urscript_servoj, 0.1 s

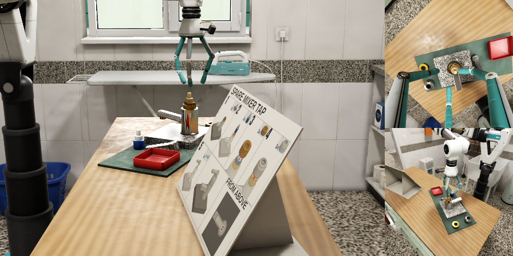R joints 102 19 -106 96 100 -77 -129, 583 11 204, 1 0 -100, -92 -39 -1, 56, tips 0 -35 199, 30 17 199, -30 17 200. Torso joints 487. Camera 656 -1568 484, -4 96 -27, 100 5 0
servoj([1.7873, 0.3268, -1.8470, 1.6758, 1.7432, -1.3438, -2.2428])
rq_move(173)
set_thumb([0.000, -0.035, 0.199])
set_index([0.030, 0.017, 0.199])
set_middle([-0.030, 0.017, 0.200])
set_torso([0.487])

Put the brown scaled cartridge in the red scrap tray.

servoj([1.7823, 0.3697, -1.8687, 1.7298, 1.7287, -1.3276, -2.2339])
set_index([0.030, 0.018, 0.199])
